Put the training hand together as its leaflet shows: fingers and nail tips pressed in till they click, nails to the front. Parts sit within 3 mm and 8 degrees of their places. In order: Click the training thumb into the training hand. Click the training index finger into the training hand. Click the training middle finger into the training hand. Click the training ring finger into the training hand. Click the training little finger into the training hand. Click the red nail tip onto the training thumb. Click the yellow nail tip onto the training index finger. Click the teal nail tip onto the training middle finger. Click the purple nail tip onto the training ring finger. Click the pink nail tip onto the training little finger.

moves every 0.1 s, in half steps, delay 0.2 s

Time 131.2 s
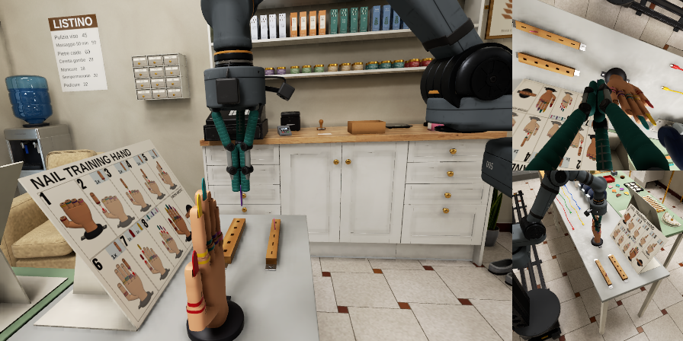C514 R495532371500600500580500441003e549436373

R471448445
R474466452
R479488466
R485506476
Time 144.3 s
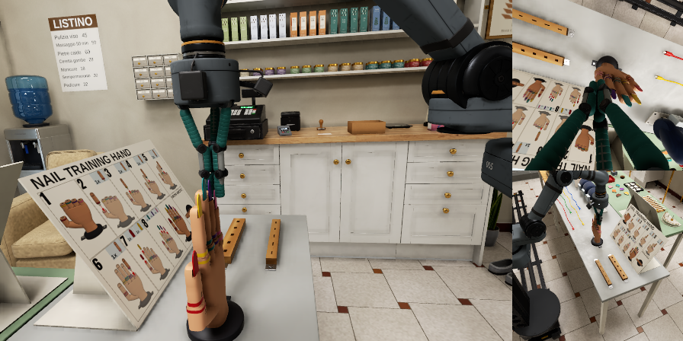C514 R486533361500600500580500440003e542441366

R502498499
R502496499
hold
hold
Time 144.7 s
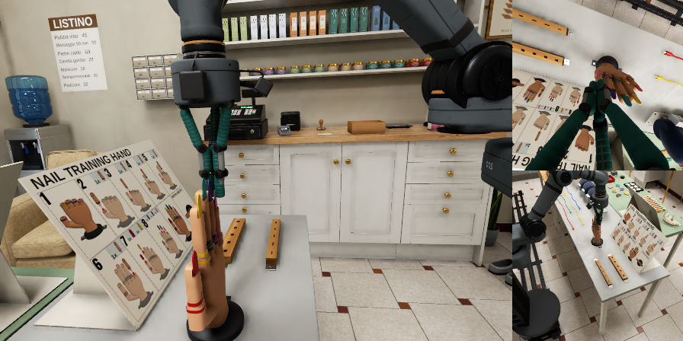C514 R486532361500600500580500440003e542441366

R500498500500500500510
R500500500500500500509
hold
R500502500
hold
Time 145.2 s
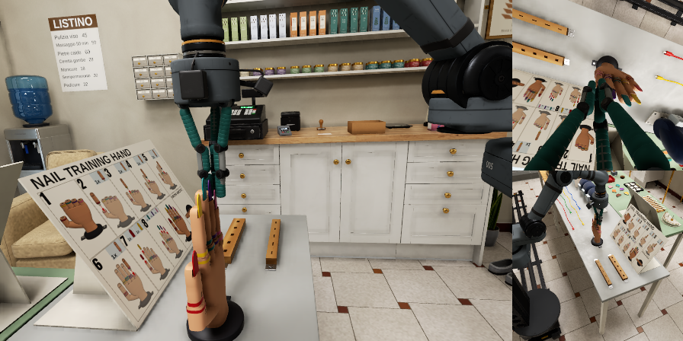C514 R486532361500600500580500440012e542441366

hold
hold
hold
R500484500
R500466500
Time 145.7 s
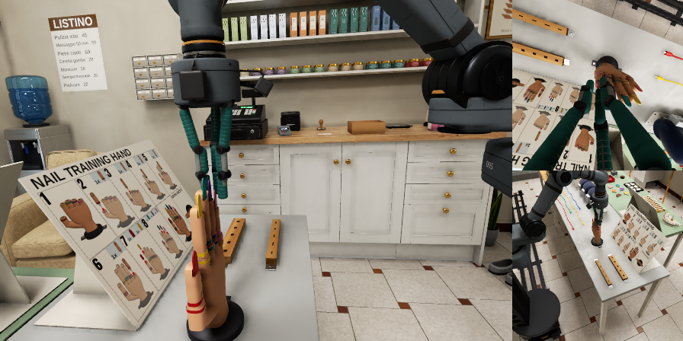C514 R486532361500600500580500440015e542441366

R502448499
R508434498500500500540
R528422496500500500540
R549416494499500498540
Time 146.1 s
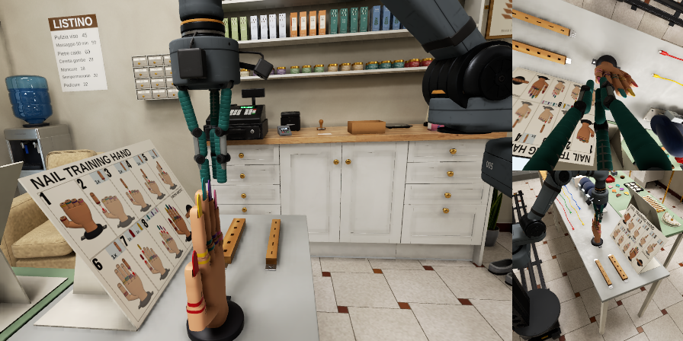C514 R486524361499600500580500440015e544439366

R572424491501500497540
R587438489501500497540
R586454488501500497540
R578466490501500497540
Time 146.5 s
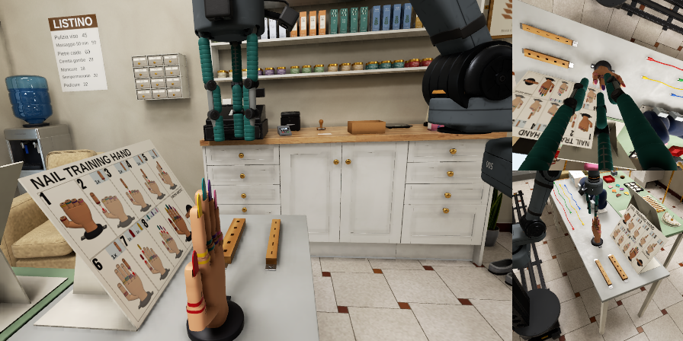C514 R498507360499600500580501440042e555431366

R563476491501500497540
R547482495501500497540
R526492497501500497540
R508500498499500498540
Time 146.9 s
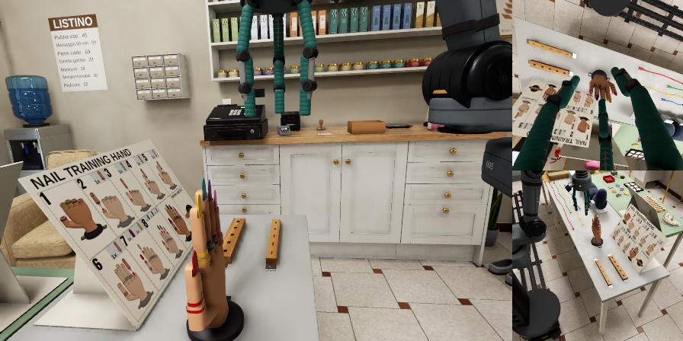C514 R513500358499600500580501440078e571425367

R502502499498500496537
R500500500
hold
hold
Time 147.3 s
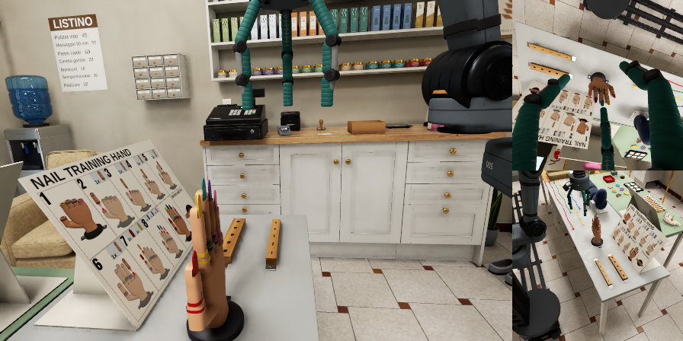C514 R516499357500600500580500440114e574424367

hold
hold
hold
hold
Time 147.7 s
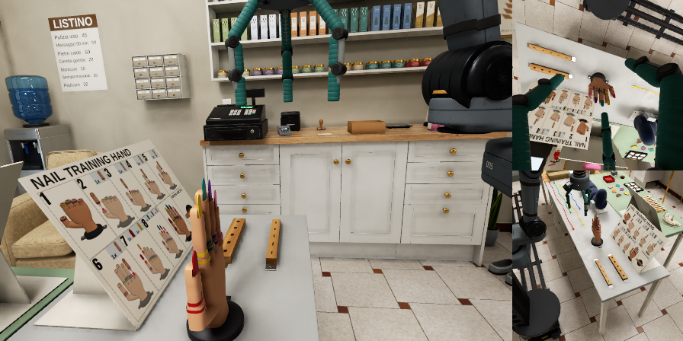C514 R516499357500600500580500440128e573424367

hold
hold
hold
hold
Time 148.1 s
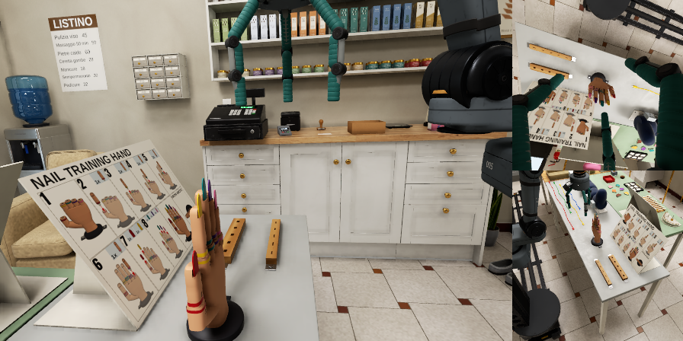C514 R516499357500600500580500440128e573424367

hold
hold
hold
hold
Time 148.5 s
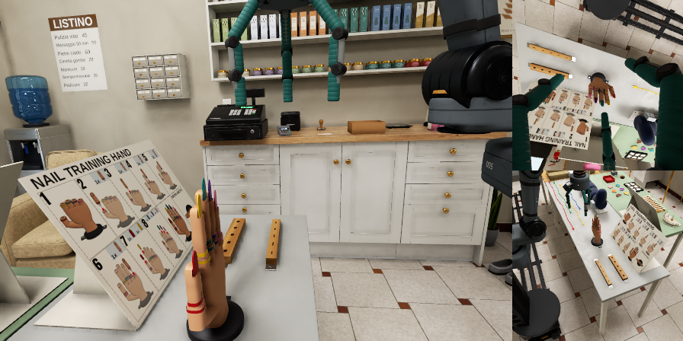C514 R516499357500600500580500440128e573424367

done
